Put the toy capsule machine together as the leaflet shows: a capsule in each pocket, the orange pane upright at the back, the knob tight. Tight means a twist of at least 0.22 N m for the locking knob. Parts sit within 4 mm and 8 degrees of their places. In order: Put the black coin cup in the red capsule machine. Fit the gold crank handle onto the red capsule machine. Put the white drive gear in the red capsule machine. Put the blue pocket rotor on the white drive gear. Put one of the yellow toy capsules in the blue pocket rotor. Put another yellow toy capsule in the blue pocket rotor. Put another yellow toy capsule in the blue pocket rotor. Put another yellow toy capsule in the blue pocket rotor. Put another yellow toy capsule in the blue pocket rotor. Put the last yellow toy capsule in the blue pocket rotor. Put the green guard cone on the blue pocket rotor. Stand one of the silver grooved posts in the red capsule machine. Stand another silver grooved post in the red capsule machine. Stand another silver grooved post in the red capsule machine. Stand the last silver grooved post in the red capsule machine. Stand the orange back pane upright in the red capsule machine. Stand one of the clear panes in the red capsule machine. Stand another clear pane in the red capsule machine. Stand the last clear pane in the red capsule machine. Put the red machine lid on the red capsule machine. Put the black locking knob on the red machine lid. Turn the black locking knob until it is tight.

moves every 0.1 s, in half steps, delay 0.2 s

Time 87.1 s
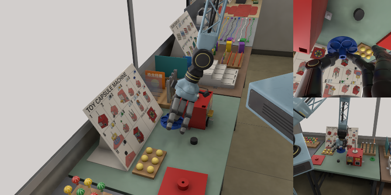C531 R518665484458591495505496400017t500480674i530596676m500521677r470603673e580492490

R515436522497494501500
R514436524499494502500
R515432527499494502500e610490512
R515428527500494500500e605486502
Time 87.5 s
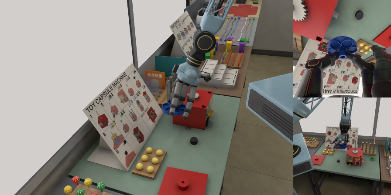C531 R521651488459591493509496400017t500480674i530595676m500521677r470603673e601485493

R518426526499494502500e605492502
R520424530499492502500e607498501
R522422535497492501500e607502498
R528422541498490499500e607508498
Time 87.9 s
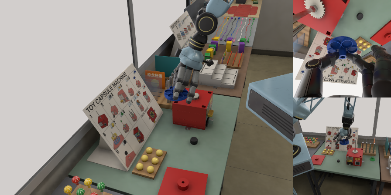C531 R524636494459591492514497401017t500480674i530595676m500521677r470603673e622481493

R535424545500488500500
R546432553499486502500
R562454565499482502500
R570478571497480501500
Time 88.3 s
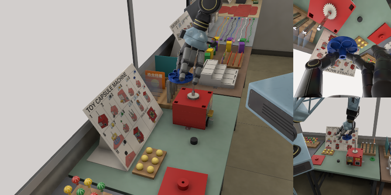C531 R530620501460591489520497402017t500480674i530595676m500521677r470603673e642481492

R566502562498482499500
R546514544498486499500
R520514521500492500500
hold
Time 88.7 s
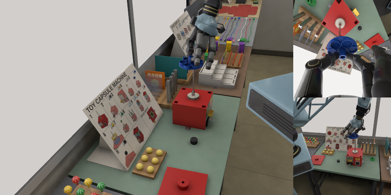C531 R543614514462591483533496406017t500480674i530595676m500521677r470603673e662491494

R500502500
hold
hold
R500502500500494500500
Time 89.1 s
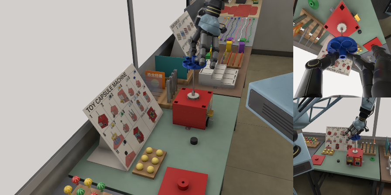C531 R545615517462591482536496407017t500480674i530595676m500521677r470603673e665494496

R499506502498486499500
R499512502498480499500
R498518503498478499500
R497526501498484499500
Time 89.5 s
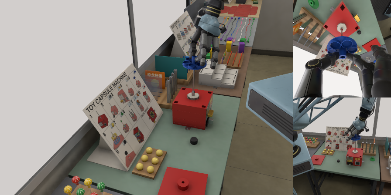C531 R545616517463591480540496409017t500480674i530595676m500521677r470603673e665496497

R498538499
R500562500500500500500
R502586501
R502604501
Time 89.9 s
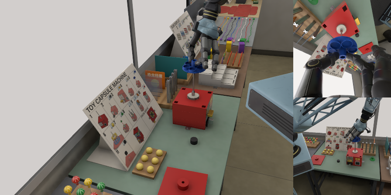C531 R545621517466591475550494414017t500480674i530595676m500521677r470603673e664503502

R500606500
R500590500
R500570500
R502538501
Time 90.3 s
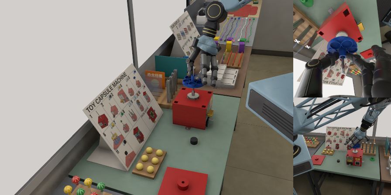C531 R545641518466590474550494414017t500480674i530595676m500521677r470603673e660514509

R501514498
hold
hold
hold
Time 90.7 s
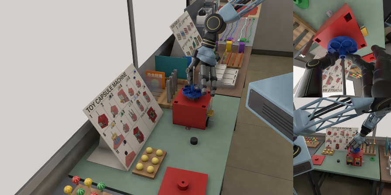C531 R545650518466590475550495413017t500480674i530595676m500521677r470603673e658519512

R500502500
R500506500
R500510500
R502512501
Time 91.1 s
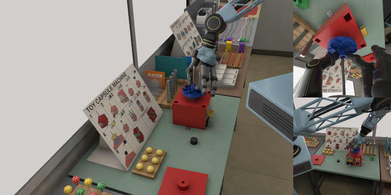C531 R545651518466591475550495413017t500480674i530595676m500521677r470603673e658519512

R502510501
R500510500
R500510500
R500510500
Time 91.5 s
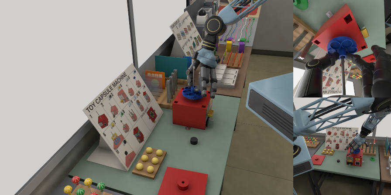C531 R545653518466591475550495413017t500480674i530595676m500521677r470603673e658520512

hold
hold
Rt500522490i500499500m500462480
hold
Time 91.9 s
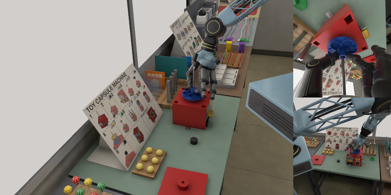C531 R545654518466591475550495413017t500480674i530595676m500521677r470603673e657521513

Rt500517493m500470486r500504498
Rt500506498i500501500m500489496r500501499
Rt500499500m500500501r500501500
Rm500501500r500499501
Rt500499500r500496503
Rm500500499
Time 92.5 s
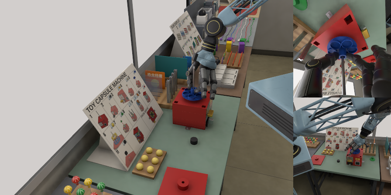C531 R545654518466591475550495413020t500479675i530596676m500522678r470604673e657521513

R500500500t500496500i500504498m500502500r500502499
Rt500491500i500512494m500507500r500510494
Rt500490500i500517490m500508500r500512492
Rt500493500i500518489m500505500r500516489
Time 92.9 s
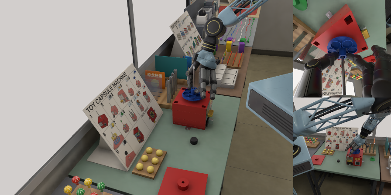C531 R545654518466591475550495413024t500477675i530597675m500524678r470601675e657521513

Rt500497501i500515489r500510493
Rt500499501i500513490r500511491
Rr500508493
Rr500505496
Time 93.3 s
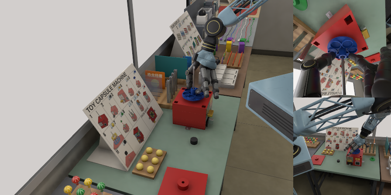C531 R545654518466591475550495413038t500469675i530617663m500530678r470618663e657521513

Ri500502498
Rr500505496
Ri500501499
R502496501t500501500
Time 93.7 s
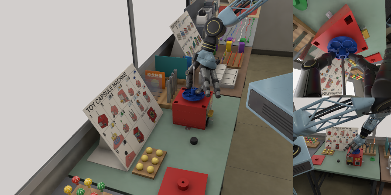C531 R545654518466591475550495413038t500468676i530623658m500530678r470622659e657521513

R509480505t500502500m500498500
R512460507t500506498i500496503m500492498r500499501
R497448494503502495500t500501500i500501500m500500501r500502498
R471448474507504492500t500499500m500501501
R440464448509504489500
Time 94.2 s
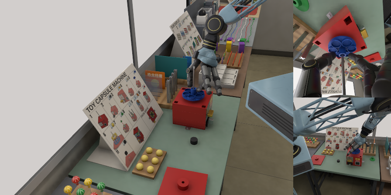C531 R547651519466591475550495413035t500470676i530624657m500528677r470623659e659519511

R422480431508504486500m500501500r500503497e385434488
R412494423509504484500e385466500
R413500421508504486500e401496509
R419504420507504488500e412516514
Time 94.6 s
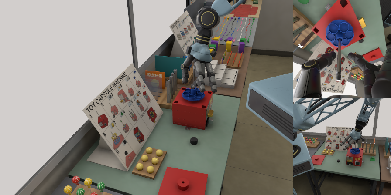C531 R537643510472594481547496412036t500470676i530625656m500529678r470622659e643504508

R423506420507504488500e406514509
R428510416510504487500e387496494
R430510412510504487500e373478477
R438512406508504486500
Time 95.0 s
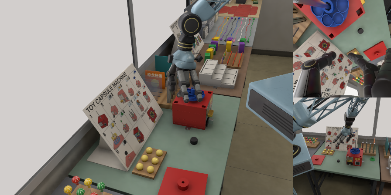C531 R521644494481597487543496410036t500469676i530625656m500529678r470622659e624505510

R448516402507504488500
R457524398507502488500
R464534397507502488500e378500459
R473556409507502488500e383522467
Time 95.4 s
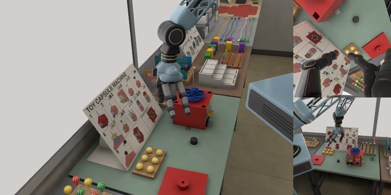C531 R508647475490599493540498409036t500469676i530625656m500529678r470622659e598501503

R478576425506502490500e390544475
R486594448504502493500e403562485
R489602466503502495500
R496594482e429552483
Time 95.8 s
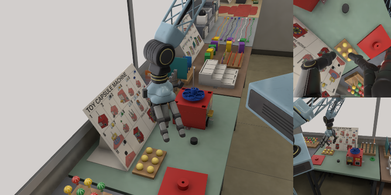C531 R502658457498600498539500408036t500469676i530625656m500529678r470622659e574505496

R498574492e450544488
R499542497e475526495
hold
hold
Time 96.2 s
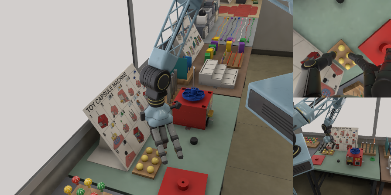C531 R501677452500600500538500408036t500469676i530625656m500529678r470622659e559517493

R500498500
hold
hold
hold
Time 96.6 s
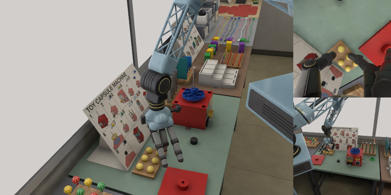C531 R501679452500600500538500408036t500469676i530625656m500529678r470622659e558518493

R501520503
R501542507503500499500
R499550506
R499542502
R502524501
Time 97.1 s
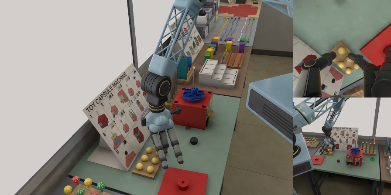C531 R501683453500600500538500408036t500469676i530625656m500529678r470622659e556521493

hold
hold
Rt500501500m500499500r500503497
Rt500505500m500496500
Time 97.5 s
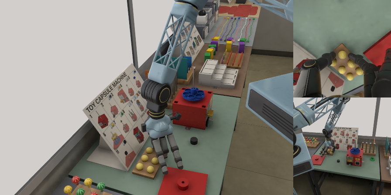C531 R501688453500600501538501408036t500469676i530625656m500529678r470622659e553525493

Rt500508500m500492500
Rm500493500r500503497
Rt500509497i500496503m500486495r500501499
Rt500518493i500493506m500472488r500498502
